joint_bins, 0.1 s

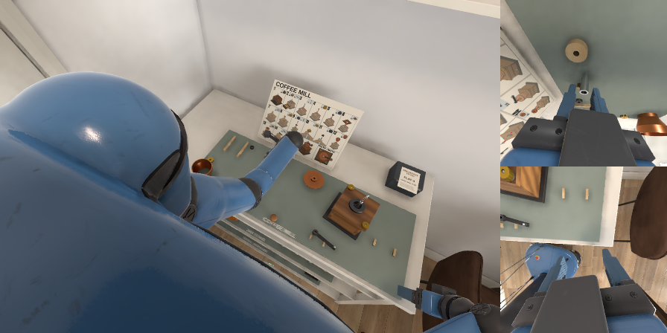R joints 20 -5 124 11 -108 -40, 415 -291 173, 23 11 -97, 43 -90 0, 69. L joints 7 25 59 -27 -81 -97, 584 378 57, 2 45 -89, -100 5 0, 30. Torso joints 730. Base. Camera 82 47 882, 40 37 -84, 67 -74 0

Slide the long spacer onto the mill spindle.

128 128 128 128 128 128 188 128 128 126 128 130 129 82 128 128 128 128
